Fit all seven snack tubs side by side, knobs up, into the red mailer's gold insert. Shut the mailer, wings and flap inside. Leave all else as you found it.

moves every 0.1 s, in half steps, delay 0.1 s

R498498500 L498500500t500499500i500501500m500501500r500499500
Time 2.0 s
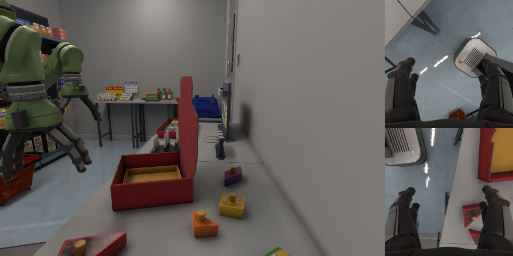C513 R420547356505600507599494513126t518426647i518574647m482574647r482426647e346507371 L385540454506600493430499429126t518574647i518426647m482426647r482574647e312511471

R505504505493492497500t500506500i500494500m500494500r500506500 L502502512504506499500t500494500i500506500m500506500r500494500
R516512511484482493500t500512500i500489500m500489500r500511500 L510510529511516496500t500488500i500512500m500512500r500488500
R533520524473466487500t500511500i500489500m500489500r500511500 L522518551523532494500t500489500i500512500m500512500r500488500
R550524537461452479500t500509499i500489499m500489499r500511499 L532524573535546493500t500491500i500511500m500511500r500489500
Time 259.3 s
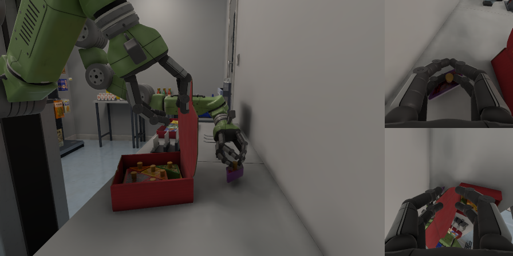C513 R490514346544585530415550483024t518480646i518520647m482520647r482480646e407507356 L534561404518556419403499477000t518507647i518495647m482487647r482516647e446516463

L534514487502520498500t500497499i500505498
L521520494502514498500
L508516498502508500500e554440493
Le526464497
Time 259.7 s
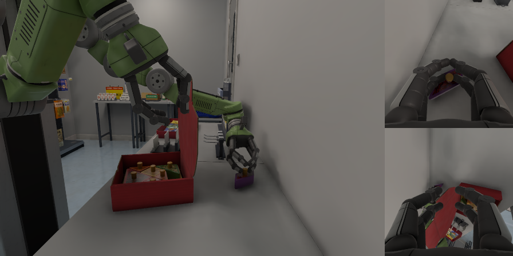C513 R490514346544585530415550483024t518480646i518520647m482520647r482480646e407507356 L541566401504556417400500495000t518508647i518495647m482487647r482516647e466501461

L496498501t500497498
hold
hold
hold
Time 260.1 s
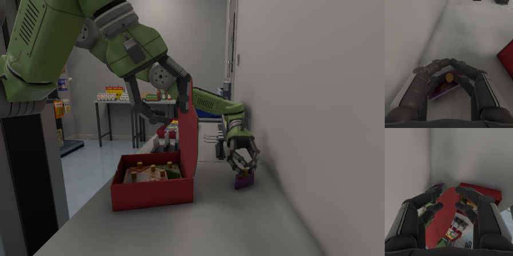C513 R489514346544585530415550483024t518480646i518520647m482520647r482480646e407507356 L541566401504556417400499495000t518508646i518495647m482487647r482516647e469497460

Lt500499499i500502498m500505498r500495498
Lt500505500i500494500m500500499r500499500
Lt500511500i500486500m500494500r500503500
Lt500512500i500484501m500493500r500504500
Lm500493500r500504500
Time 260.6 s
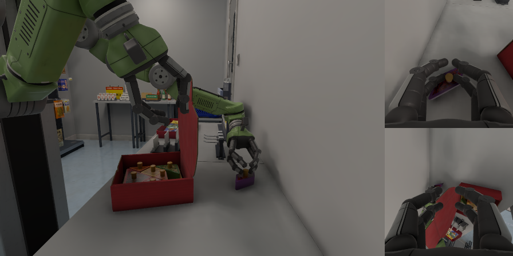C513 R489514346544585530415550483024t518480646i518520647m482520647r482480646e407507356 L542566401504556417400499495011t518515646i518488646m482484647r482517647e469497460

Li500494500m500497500r500502500
Lt500501500
hold
L496484501t500499501i500501500e494510501
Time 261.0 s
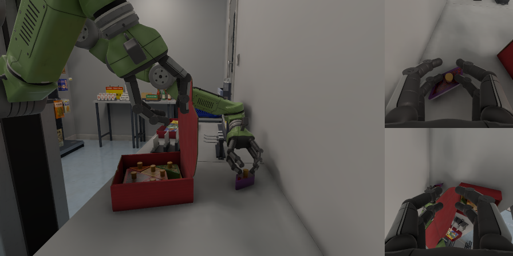C513 R489514346544585530415550483024t518480646i518520647m482520647r482480646e407507356 L542566401504556417400499495026t518521646i518479647m482480647r482520647e469497460

L498466500t500499500e482520502
L500452492508500498500t500499500
L506446478518502498500
L505456483524502499500
